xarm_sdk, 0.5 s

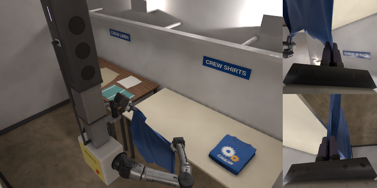R 524 -245 179, 24 35 -91, -95 29 -14, 5. L 572 283 285, 56 -61 -56, 82 50 28, 4. Base. Camera -423 -966 1529, 54 63 -55, 73 -68 -7
right.set_servo_cartesian([523.7, -245.2, 179.5, -171.3, 23.5, -103.6])
right.set_gripper_position(44)
left.set_servo_cartesian([572.0, 283.0, 284.6, 153.5, 51.4, 100.0])
left.set_gripper_position(33)
base.move(0.0, 0.0, 0.0)

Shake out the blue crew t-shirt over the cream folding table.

right.set_servo_cartesian([524.7, -245.4, 180.1, -171.2, 23.5, -103.5])
right.set_gripper_position(2)
left.set_servo_cartesian([573.4, 283.5, 284.9, 153.4, 51.4, 99.9])
left.set_gripper_position(56)
base.move(83.0, -1.2, 0.0)
